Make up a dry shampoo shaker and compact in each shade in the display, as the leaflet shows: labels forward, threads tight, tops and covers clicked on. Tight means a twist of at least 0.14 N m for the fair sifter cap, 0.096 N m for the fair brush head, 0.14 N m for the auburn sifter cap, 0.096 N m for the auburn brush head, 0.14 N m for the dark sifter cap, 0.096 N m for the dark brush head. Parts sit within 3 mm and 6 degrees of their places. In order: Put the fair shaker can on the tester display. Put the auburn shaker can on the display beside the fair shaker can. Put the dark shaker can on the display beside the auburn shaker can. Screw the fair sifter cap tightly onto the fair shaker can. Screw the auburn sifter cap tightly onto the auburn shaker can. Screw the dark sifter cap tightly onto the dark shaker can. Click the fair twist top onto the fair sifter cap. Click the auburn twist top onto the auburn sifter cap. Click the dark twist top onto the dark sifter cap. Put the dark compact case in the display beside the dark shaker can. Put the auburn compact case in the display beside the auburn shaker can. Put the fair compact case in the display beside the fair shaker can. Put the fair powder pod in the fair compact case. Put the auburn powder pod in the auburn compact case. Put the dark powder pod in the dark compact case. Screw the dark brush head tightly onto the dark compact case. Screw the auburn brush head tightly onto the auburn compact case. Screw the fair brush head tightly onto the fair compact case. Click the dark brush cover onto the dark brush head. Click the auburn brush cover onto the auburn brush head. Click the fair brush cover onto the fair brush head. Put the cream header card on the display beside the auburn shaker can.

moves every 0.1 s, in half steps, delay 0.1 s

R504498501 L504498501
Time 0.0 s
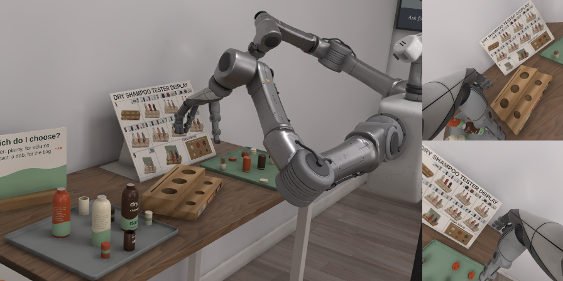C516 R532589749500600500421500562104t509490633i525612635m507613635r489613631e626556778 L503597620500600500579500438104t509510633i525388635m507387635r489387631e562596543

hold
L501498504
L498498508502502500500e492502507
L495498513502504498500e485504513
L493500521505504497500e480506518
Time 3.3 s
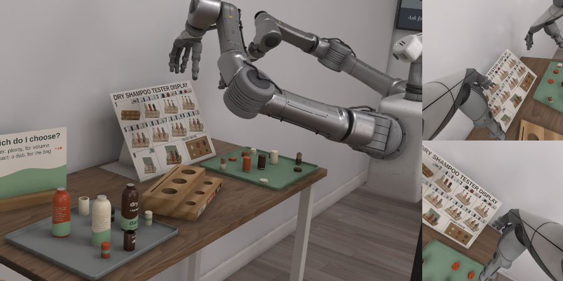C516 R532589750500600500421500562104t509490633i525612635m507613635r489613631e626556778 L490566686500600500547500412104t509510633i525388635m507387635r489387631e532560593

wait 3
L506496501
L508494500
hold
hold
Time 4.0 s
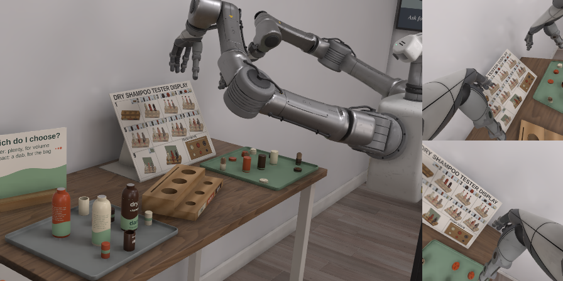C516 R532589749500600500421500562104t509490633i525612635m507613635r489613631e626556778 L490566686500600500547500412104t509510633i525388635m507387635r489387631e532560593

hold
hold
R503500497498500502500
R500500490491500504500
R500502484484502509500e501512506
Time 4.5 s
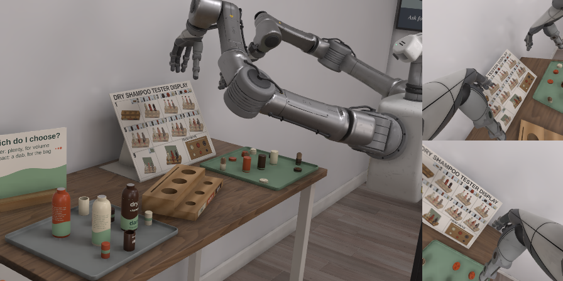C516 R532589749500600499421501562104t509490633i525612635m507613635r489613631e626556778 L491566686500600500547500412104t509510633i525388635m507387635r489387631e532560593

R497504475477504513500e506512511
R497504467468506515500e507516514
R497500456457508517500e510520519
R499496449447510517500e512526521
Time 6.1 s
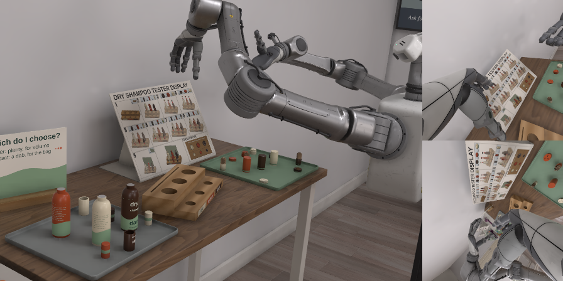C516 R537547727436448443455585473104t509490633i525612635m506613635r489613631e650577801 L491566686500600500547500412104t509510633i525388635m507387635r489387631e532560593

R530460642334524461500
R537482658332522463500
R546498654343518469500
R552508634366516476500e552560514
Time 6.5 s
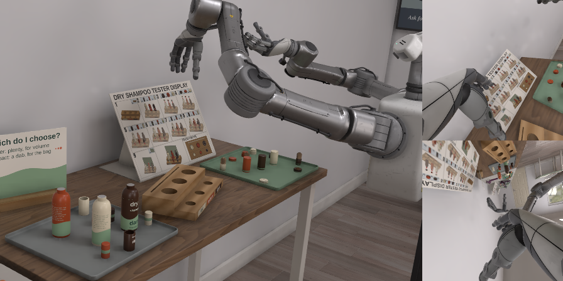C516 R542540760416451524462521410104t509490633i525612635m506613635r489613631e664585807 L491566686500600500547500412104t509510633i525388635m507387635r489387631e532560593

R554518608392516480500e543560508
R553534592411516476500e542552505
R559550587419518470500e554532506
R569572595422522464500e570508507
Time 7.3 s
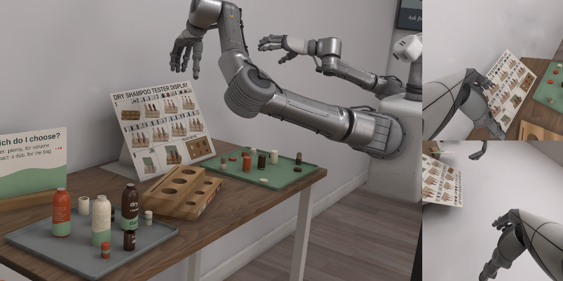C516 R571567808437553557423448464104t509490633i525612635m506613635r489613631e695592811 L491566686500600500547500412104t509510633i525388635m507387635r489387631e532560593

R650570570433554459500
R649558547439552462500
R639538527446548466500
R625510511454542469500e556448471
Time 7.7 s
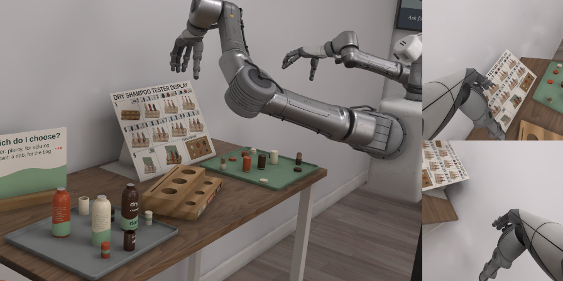C516 R603582821475589539407466516104t509490633i525612635m506613635r489613631e720579806 L491566686500600500547500412104t509510633i525388635m507387635r489387631e532560593

R603484496462532475500e536458477
R581464485469520483500e520470484
R564452479474510488500e510478490
R553448475477504491500e503484495
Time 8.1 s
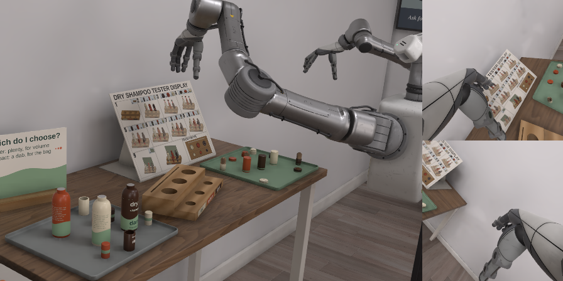C516 R623580819495598517409488541104t509490633i525612635m506613635r489613631e731568800 L491566686500600500547500412104t509510633i525388635m507387635r489387631e532560593

R545448471481500494500e498488498
R539454472485498495500
R532460474487498495500
R525468479490498498500
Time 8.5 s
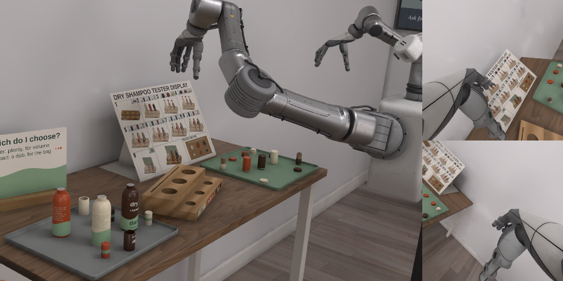C516 R632570813499600505409497542104t509490633i525612635m506613635r489613631e733565798 L491566686500600500547500412104t509510633i525388635m507387635r489387631e532560593

R518478482492496498500
R513486488
hold
hold
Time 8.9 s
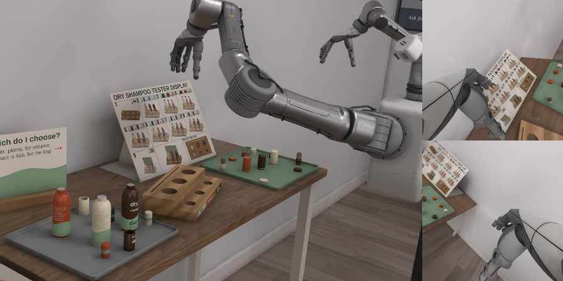C516 R636566810500600500409500540104t509490633i525612635m506613635r489613631e734563797 L491566686500600500547500412104t509510633i525388635m507387635r489387631e532560593

hold
hold
hold
R503498495
hold
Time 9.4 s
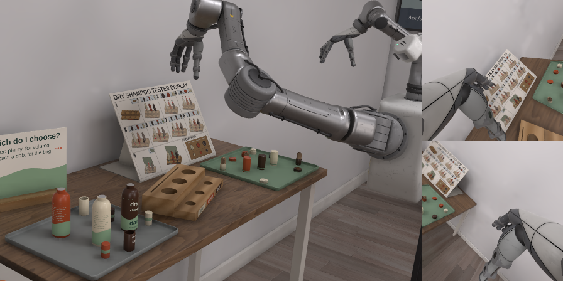C516 R636566810500600500409500540104t509490633i525612635m506613635r489613631e734563797 L491566686500600500547500412104t509510633i525388635m507387635r489387631e532560593

R503496497
hold
hold
hold
R502492498 L500490498
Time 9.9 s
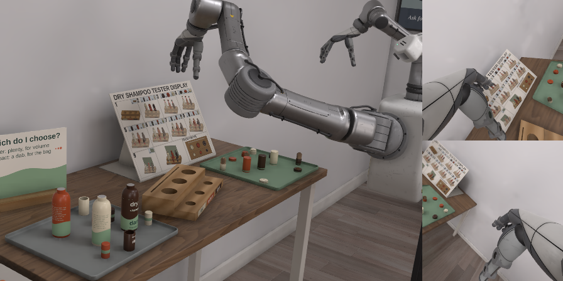C516 R636566810500600500409500540104t509490633i525612635m506613635r489613631e734563797 L491566686500600500547500412104t509510633i525388635m507387635r489387631e532560593

R502478498e490488506 L500476498e499480506
R502460498e490470506 L502460498e499464506
R503446497e488460508 L502446498e498454508
R503448497e488462508 L503448497e498456508
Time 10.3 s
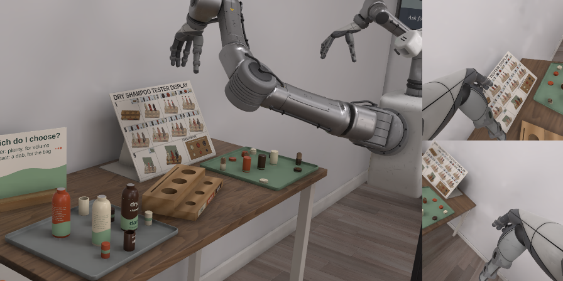C516 R636560810500600500409500540104t509490633i525612635m506613635r489613631e733560797 L491560686500600500547500412104t509510633i525388635m507387635r489387631e532556594

R500458498e493462505 L502456498e497460505
R500458500e495460503 L502460498e497460503
R502456498e495460503 L500458498e497458503
R503464497e502458500 L501464496e498460500
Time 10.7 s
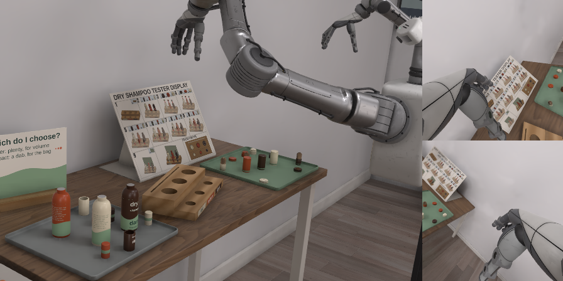C516 R636551810500600500409500540104t509490633i525612635m506613635r489613631e732551798 L491551686500600500547500412104t509510633i525388635m507387635r489387631e532547594

R503482497e505470497 L503478497e498474500
hold
hold
L500500500
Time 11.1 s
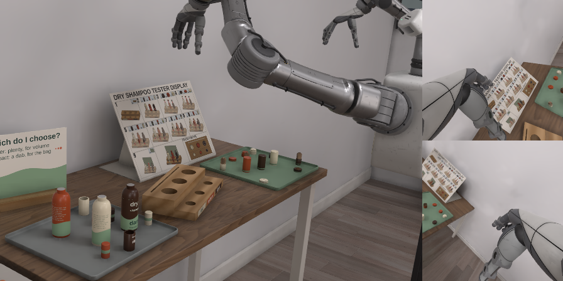C516 R636548810500600500409500540104t509490633i525612635m506613635r489613631e734544797 L491547686500600500547500412104t509510633i525388635m507387635r489387631e532541593

hold
hold
L503496497 B499505505
B498516515
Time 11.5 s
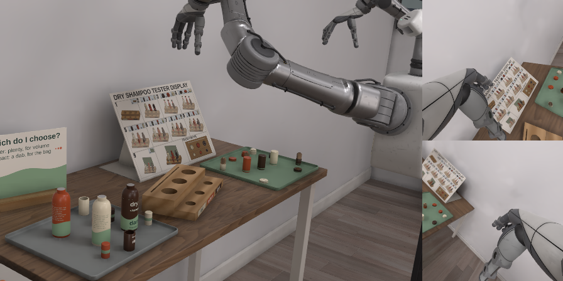C516 R636548810500600500408500540104t509490633i525612635m506613635r489613631e734545797 L491547686500600500547500412104t509510633i525388635m507387635r489387631e532542593

R499496494 B496529527
B495542539
B493552549
B491559555
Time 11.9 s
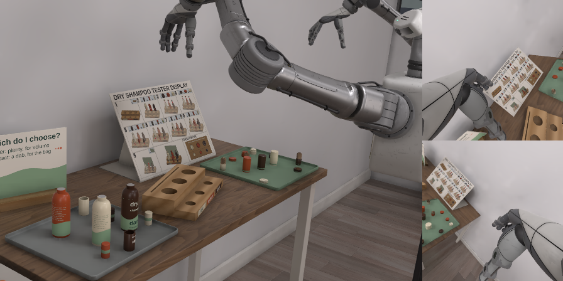C516 R616548795500600500405500532104t509490633i525612635m506613635r489613631e718545792 L482547658500600500555500416104t509510633i525388635m507387635r489387631e531542574

B490563559
B490564561
B490562559
B491557554
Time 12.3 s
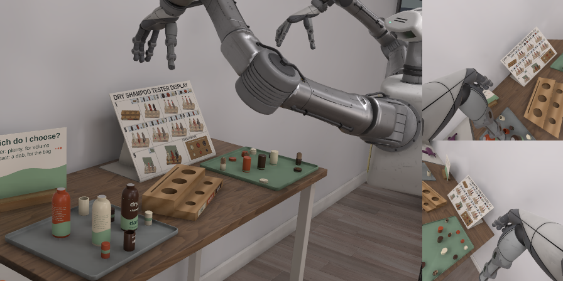C516 R580547759500600500401500515104t509490633i525612635m506613635r489613631e683544774 L472547602500600500568500427104t509510633i525388635m507387635r489387631e535541529

B493549546
B495538536
B497525524
B498512511
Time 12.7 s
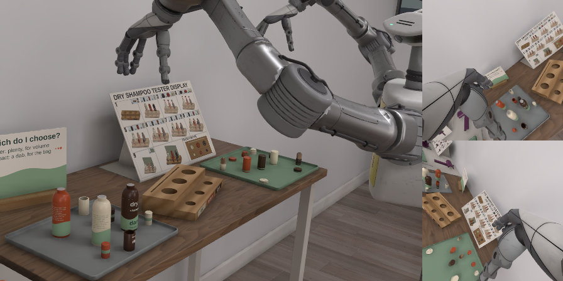C516 R559547729500600501400500503104t509490633i525612635m506613635r489613631e657545756 L471548559500600501577500436104t509510633i525388635m507387635r489387631e543541493

hold
hold
hold
R500496492500500500500
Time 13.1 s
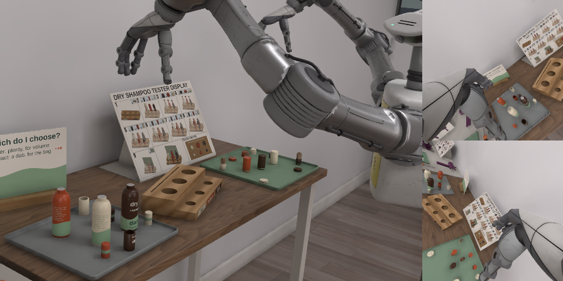C516 R558548728500600500400500502104t509490633i525612635m506613635r489613631e653545753 L472547558500600500577500436104t509510633i525388635m507387635r489387631e545541488

R500496492
R503498497
hold
hold
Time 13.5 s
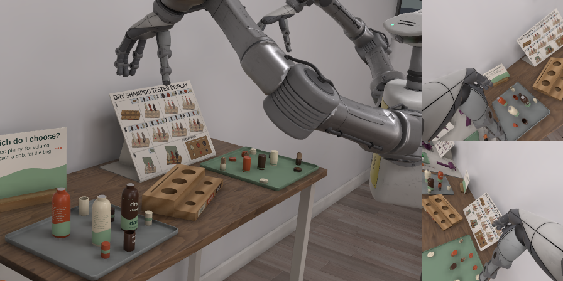C516 R557547727500600500400500502104t509490633i525612635m506613635r489613631e653545753 L471547557500600500577500437104t509510633i525388635m507387635r489387631e545541488

hold
hold
hold
Lr500507501
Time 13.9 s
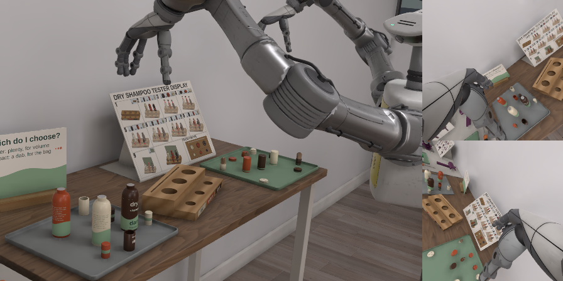C516 R558547728500600500400500502104t509490633i525612635m506613635r489613631e653545753 L471547557500600500577500437104t509510633i525388635m507387635r489387631e545541488

Lr499535497
Li501500500r499565471
Lr500557448
Lr500530447
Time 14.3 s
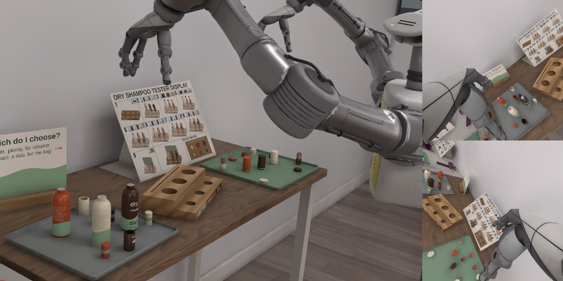C516 R558547728500600500400500502104t509490633i525612635m506613635r489613631e653545753 L471547557500600500577500437104t509510633i525388635m507387635r489441616e545541488

Lr501507473
hold
Lr501500495
L500506500500496500500t501495501i500504501m500503500
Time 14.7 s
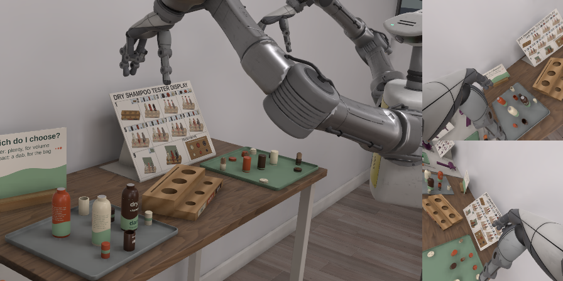C516 R558547728500600500400500502104t509490633i525612635m506613635r489613631e653545753 L471547557500600500577500437104t509510633i526388635m507387635r489457576e545541488

L494524501500490500500t501492501i500507501m500507500
L485546503500482500500t502489500i500510500m500510500
L478566505500472500500t502490500i500510500m500511500
L474576507500466500500t502490500i500510500m500510500
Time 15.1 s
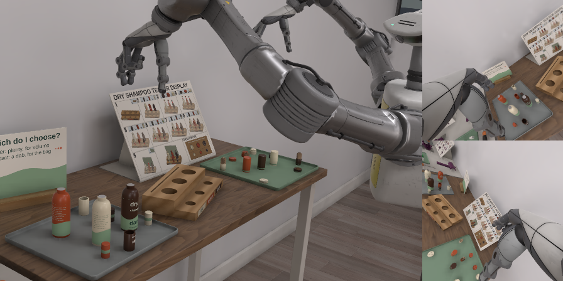C516 R558547728500600500400500502104t509490633i525612635m506613635r489613631e653545753 L469554558500600500583500444087t510500634i526397636m506396635r489456571e545543487

L472580508500464502500t502491500i500510500m500510500
L472580508500462502500t502490500i500510500m500511500
L474582508500462500500t501496500i500503500m500505500
L474580508500462500500t501496500i500503500m500505500
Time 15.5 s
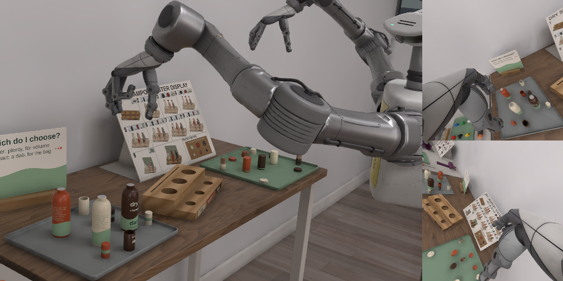C516 R558547728500600500400500502104t509490633i525612635m506613635r489613631e653545753 L463571560500600500595500468063t512488634i526410636m506409635r490456571e542549487

L474582508500464502500t500497500m500502500e477530520
L472582506500464502500t501485499i499508499m500507499r500500498
L472580506500462502500t500499500i500501500m500501500r500501500
L472582506500462500500t500503500r500500501
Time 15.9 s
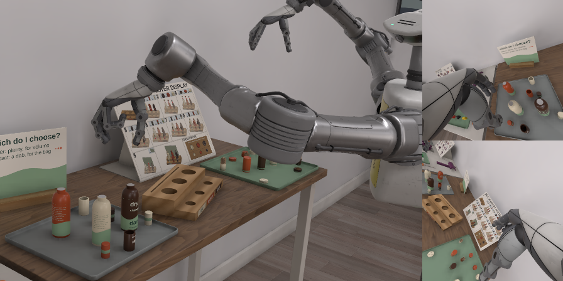C516 R558547728500600500400500502104t509490633i525612635m506613635r489613631e653544753 L456588561500600500600500495049t514480634i525415635m506414635r490456570e538556491

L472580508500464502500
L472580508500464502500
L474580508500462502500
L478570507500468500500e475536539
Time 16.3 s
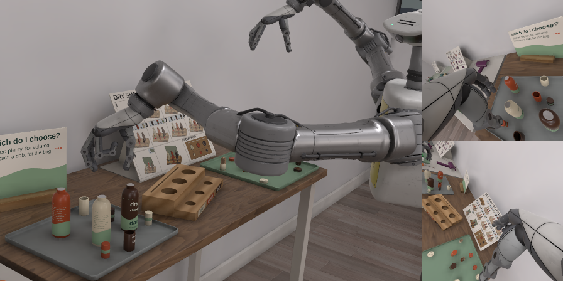C516 R558547728500600500400500502104t509490633i525612635m506613635r489613631e653544753 L450605563500600500598500522057t513486634i526412636m506413635r489456572e532565498

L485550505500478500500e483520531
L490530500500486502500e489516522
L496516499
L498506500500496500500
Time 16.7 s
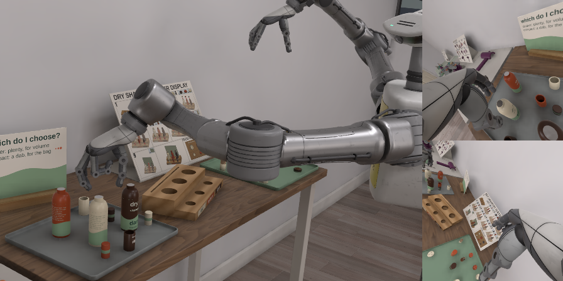C516 R558548728500600500400500502104t509490633i525612635m506613635r489613631e653545753 L446616564500600500593500536057t513486634i526412636m506413635r489456572e529570503

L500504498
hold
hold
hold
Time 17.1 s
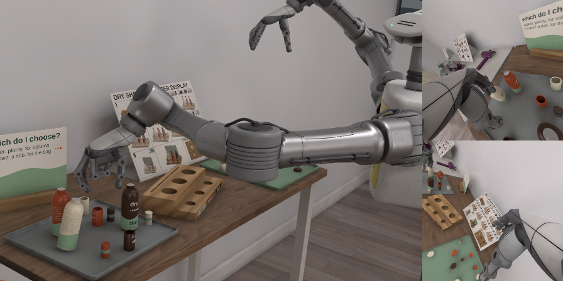C516 R558547728500600500400500502104t509490633i525612635m506613635r489613631e653545753 L446616564500600500593500537057t513486634i526412636m506413635r489456572e528571504

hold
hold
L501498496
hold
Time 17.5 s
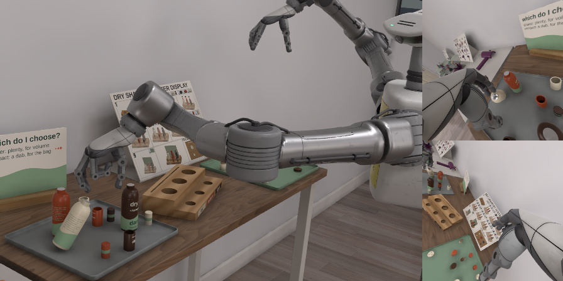C516 R558547728500600500400500502104t509490633i525612635m506613635r489613631e653545753 L446616564500600500593500537057t513486634i526412636m506413635r489456572e528571504

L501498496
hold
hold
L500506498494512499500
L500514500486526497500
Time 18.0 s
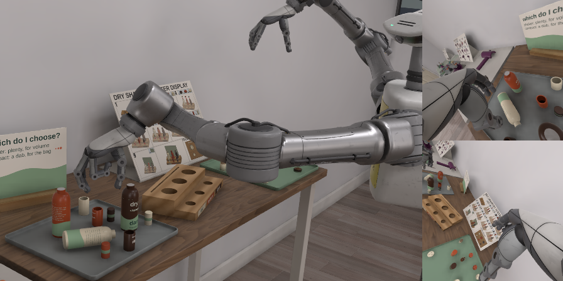C516 R558547728500600500400500502104t509490633i525612635m506613635r489613631e653545753 L446616564500600500593500537057t513486634i526412636m506413635r489456572e528571504

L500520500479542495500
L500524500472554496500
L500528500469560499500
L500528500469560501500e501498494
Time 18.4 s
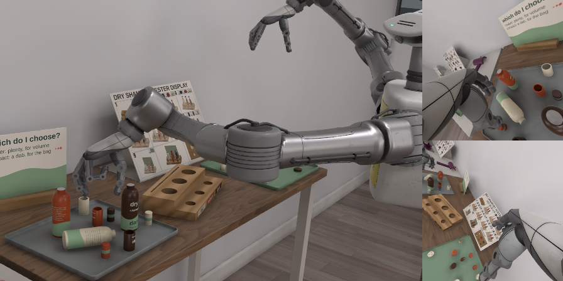C516 R558547728500600500400500502104t509490633i525612635m506613635r489613631e653545753 L445620564501599485599500510057t513486634i526412636m506413635r489456572e529571504

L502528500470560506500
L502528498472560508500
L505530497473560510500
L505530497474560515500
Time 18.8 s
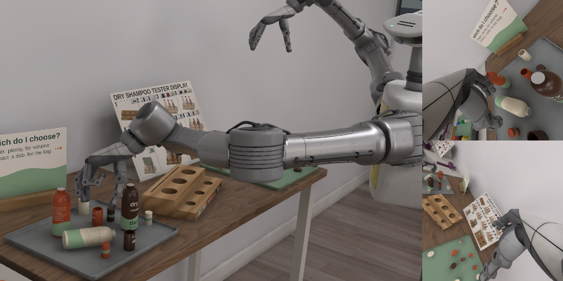C516 R558548728500600500400500502104t509490633i525612635m506613635r489613631e653545753 L445626563488593465594500467057t513486634i526412636m506413635r489456572e530572501

L505530495475560519500
L505530495477560520500
L506530493481560522500e522512466
L506530493483558523500
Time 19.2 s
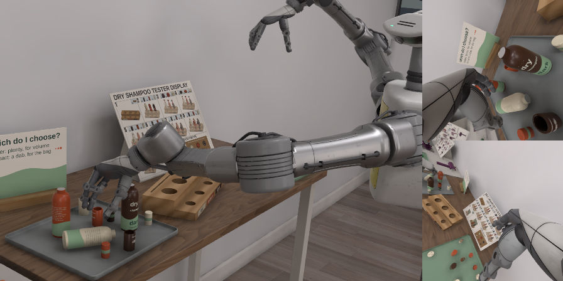C516 R558547728500600500400500502104t509490633i525612635m506613635r489613631e653545753 L444632562460582459571500430057t513486634i526412636m506412635r489456572e534574495

L506524491488544518500
L504516493495528513500
L501508496498516508500
L500506498499510504500
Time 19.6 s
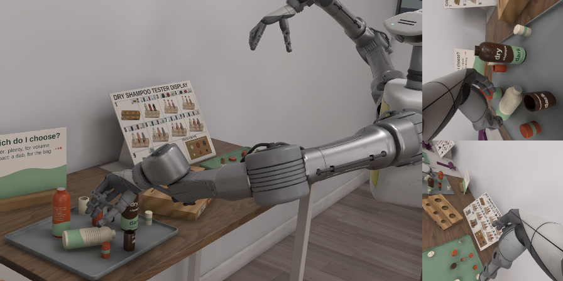C516 R558547727500600500400500502104t509490633i525612635m506613635r489613631e654544753 L444637562438572468545499411057t513486634i526412636m506412635r489456572e539577489

hold
hold
hold
hold
L498510498
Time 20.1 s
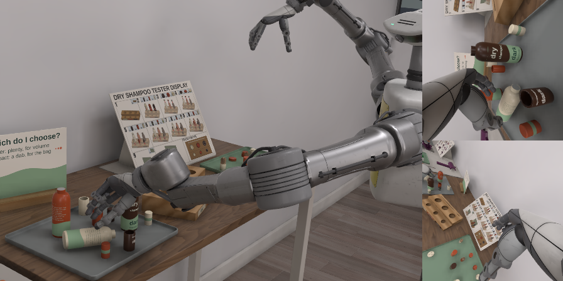C516 R558547728500600500400500502104t509490633i525612635m506613635r489613631e654544753 L444638562436571470541500409057t513486634i526412636m506412635r489456572e539578488

L496524499502502500500
L496536499
L498538498
L500536498
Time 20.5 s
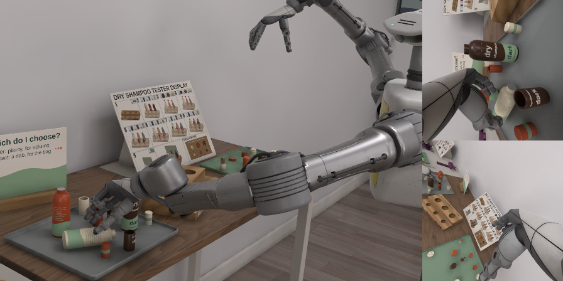C516 R558547728500600500400500502104t509490633i525612635m506613635r489613631e653544753 L443642562435571472541500409057t513486634i526412636m506412635r489456572e539581488

L502528498
L502516498
hold
hold
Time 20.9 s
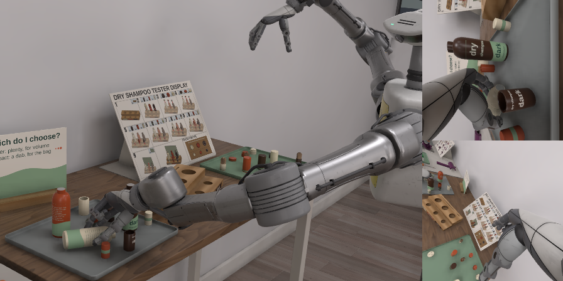C516 R558547728500600500400500502104t509490633i525612635m506613635r489613631e654544753 L443649561435571472540500409057t513486634i526412636m506412635r489456572e539586489

hold
Lt501496500i500503500m500503500
L502500500500498500500t501493500i500507500m500507500
Lt502490500i500510500m500510500
L502500500498500500500t502489500i500511499m500511500
Lt500498500i500502500m500501500r500500499
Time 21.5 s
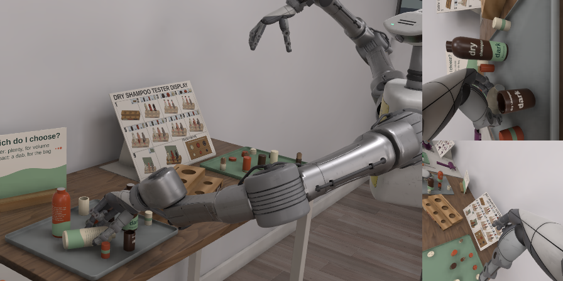C516 R558547728500600500400500502104t509490633i525612635m506613635r489613631e654544753 L443649562436571471541500409045t514480634i526418636m506419635r489456572e539586489

Lt500492498i499503499m500503498r500500498
Lt501482496i499507498m500507497r500500497
Lt501479495i499510498m500510497r500500497
Lt501480495r500500497
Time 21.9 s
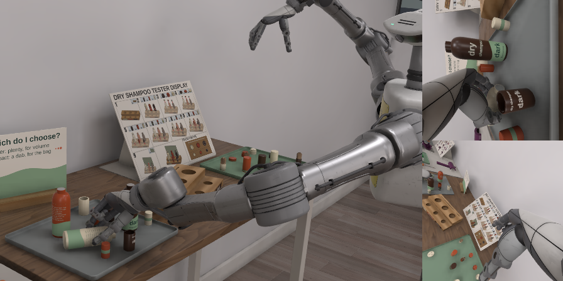C516 R558547728500600500400500502104t509490633i525612635m506613635r489613631e654544753 L443649562436571471541499409038t514476634i525422635m506421635r490456570e539586490

L502496498t501479495i499512498m500512497r500500497
L502492498t501479495r500500497
L502486498t501479495r500500497
L502474498t501478495r500499497
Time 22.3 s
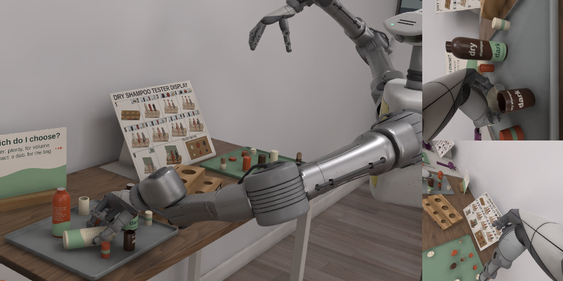C516 R558547728500600500400500502104t509490633i525612635m506613635r489613631e653544753 L443649561436571471541499409037t514476634i526423635m507422635r490456566e539586489

L502462500t501478495r500499497
L502452500t501478495i499510498r500499497
L502446498t501478495
L500440498t501478495r499499498
